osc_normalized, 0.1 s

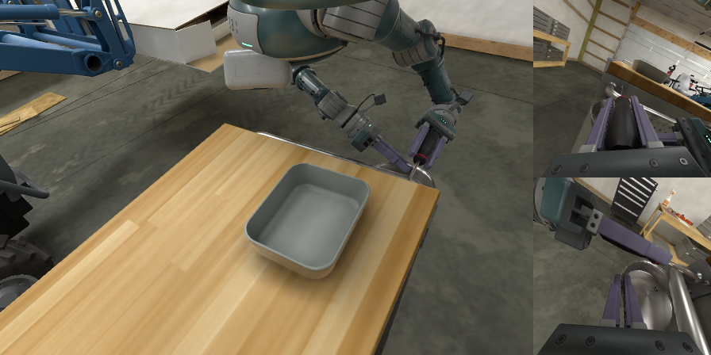R -100 270 843, -28 82 -50, 80 49 35, 5. L -91 308 901, 92 40 1, 34 -78 53, 32. Camera 419 609 1395, -30 -66 -69, -84 53 -14

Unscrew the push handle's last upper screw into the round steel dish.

[0.000, 0.000, 0.000, 0.000, 0.000, 0.000, 0.99, -0.002, -0.003, 0.003, 0.310, 0.134, -0.003, 1.00]
